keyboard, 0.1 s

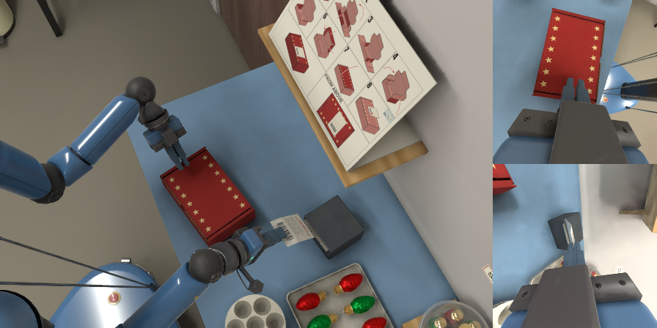R 34 1314 428, 72 50 47, 42 -86 27, 0. L -218 1361 646, 38 77 -52, -81 0 -59, 8. Base. Camera 1479, -3 90 43, 100 3 0

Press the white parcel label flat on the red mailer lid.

R> a8 r1 w5 L> d3
